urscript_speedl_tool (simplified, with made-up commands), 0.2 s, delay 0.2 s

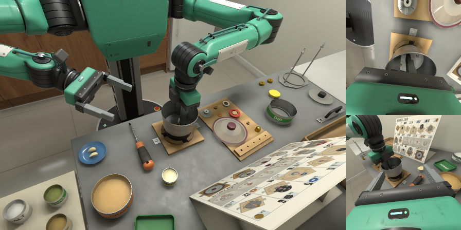R -126 368 381, 94 26 -23, -23 0 -97, 110. L 56 476 443, 0 100 0, 46 0 -89, 15. Base. Camera 550, 4 74 67, 100 -6 0

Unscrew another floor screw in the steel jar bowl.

right: speedl(in_tool([0.000, 0.000, 0.000, 0.00, 0.00, 0.00]), a=5)
right: rq_move(0)
left: speedl(in_tool([0.001, -0.002, -0.001, 0.01, 0.01, 2.10]), a=5)
left: rq_move(221)
set_base([0.000, 0.000, 0.00])
